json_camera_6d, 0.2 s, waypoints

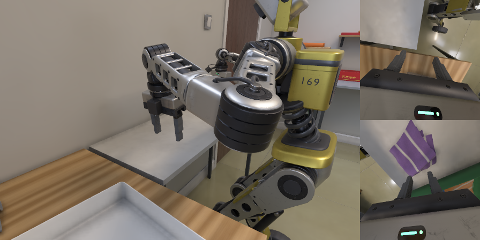R 223 -155 1244, -1 94 35, -64 -28 72, 39. L -34 35 626, 9 87 48, 79 23 -57, 70. Base. Camera 413, 1 -94 -35
{"right": {"position": [0.223, -0.155, 1.244], "rotation": [-0.768, 0.222, -0.600, -0.640, -0.275, 0.717], "gripper": 0.039}, "left": {"position": [-0.034, 0.035, 0.626], "rotation": [0.604, -0.433, 0.669, 0.791, 0.227, -0.568], "gripper": 0.070}, "base": [0.000, 0.000, 0.000]}

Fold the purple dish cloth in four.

{"right": {"position": [0.214, -0.149, 1.250], "rotation": [-0.840, 0.192, -0.507, -0.542, -0.276, 0.794], "gripper": 0.036}, "left": {"position": [-0.034, 0.034, 0.626], "rotation": [0.604, -0.433, 0.669, 0.791, 0.227, -0.568], "gripper": 0.070}, "base": [0.000, 0.000, 0.000]}
